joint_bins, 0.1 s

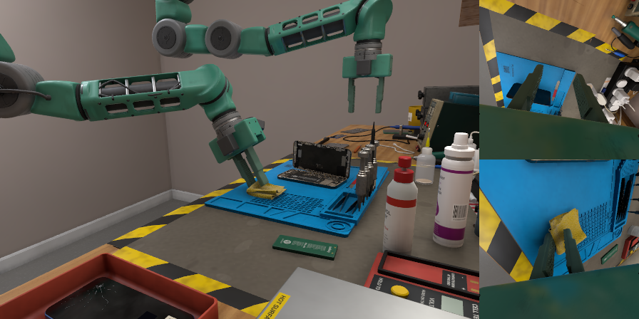R joints -46 -27 40 80 133 87 112, 386 38 10, 50 0 -87, 87 0 50, 18. L joints 14 -3 75 29 135 127 32, 518 363 144, 0 0 -100, 100 1 0, 56. Torso joints 523. Camera 701 -514 228, -54 81 -23, 84 54 -4

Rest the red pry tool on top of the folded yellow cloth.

127 126 129 130 127 129 128 44 128 128 128 128 128 128 128 136 128
